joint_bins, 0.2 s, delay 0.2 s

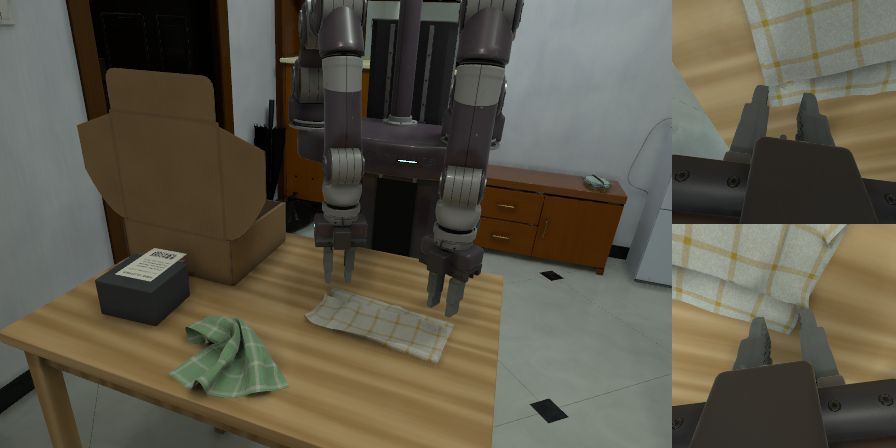R joints -31 40 28 97 -1 15 6, 376 0 58, 0 -1 -100, 44 -90 0, 28. L joints 3 31 39 98 1 11 -30, 395 208 59, 1 0 -100, -45 -89 0, 28. Torso joints 743. Base. Camera 1106 253 510, -86 -31 -41, -35 93 4

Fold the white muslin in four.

126 125 130 132 128 126 160 69 129 124 130 133 127 125 155 76 128 128 128 128
